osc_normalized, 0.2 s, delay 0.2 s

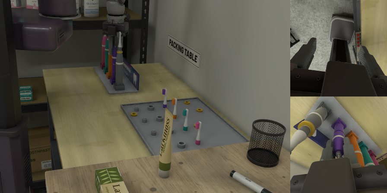R 348 -333 149, 1 -1 -100, 24 97 -1, 23. L 335 103 326, 0 0 -100, 0 -100 0, 94. Base. Camera -1050 -503 549, 92 3 -39, 5 -100 5

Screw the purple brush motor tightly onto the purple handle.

[0.001, 0.003, 0.001, -0.008, 0.005, -0.008, 0.19, 0.000, 0.000, 0.000, 0.000, 0.000, 0.000, -1.00, 0.000, 0.000, 0.000]
